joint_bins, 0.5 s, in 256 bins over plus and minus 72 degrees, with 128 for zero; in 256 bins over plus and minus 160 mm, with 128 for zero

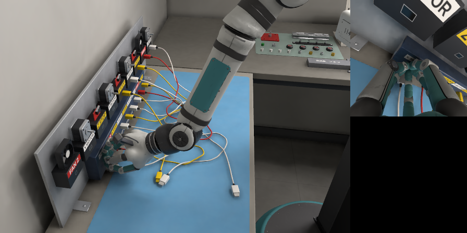R joints -9 80 75 42 -40 90, 822 12 55, 82 -30 -49, -48 -83 -28, 7, tips 0 -8 145, 10 -1 144, 5 10 147, -9 12 147, -13 -5 148. Torso joints 896. Camera 723 708 688, -10 -80 -59, -99 14 -1

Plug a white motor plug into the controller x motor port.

128 127 130 127 127 129 3 128 126 129 131 127 129 130 130 130 127 130 129 126 128 129 128
